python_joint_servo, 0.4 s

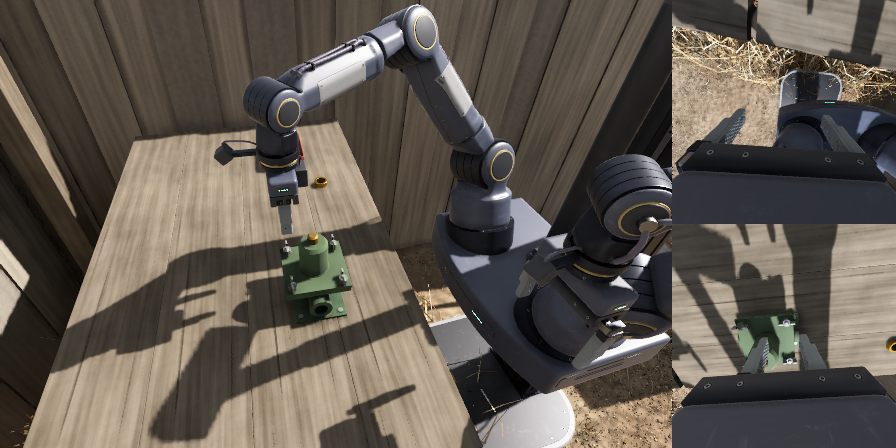R joints -11 37 13 68 -27 84 32, 538 -116 165, 0 0 -100, -9 -100 0, 44. L joints -30 -23 -5 127 -20 85 29, 220 220 172, 0 0 -100, 0 -100 0, 110. Torso joints 403. Base. Camera 607 440 641, -22 -72 -66, -96 29 0
right.servo_j([-0.191, 0.647, 0.235, 1.192, -0.467, 1.469, 0.561])
right.gripper.move(0.044)
left.servo_j([-0.527, -0.397, -0.093, 2.219, -0.353, 1.482, 0.505])
left.gripper.move(0.110)
torso.move(0.403)
base.move(0.000, 0.000, 0.000)

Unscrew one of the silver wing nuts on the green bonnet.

right.servo_j([-0.158, 0.668, 0.218, 1.272, -0.476, 1.362, 0.569])
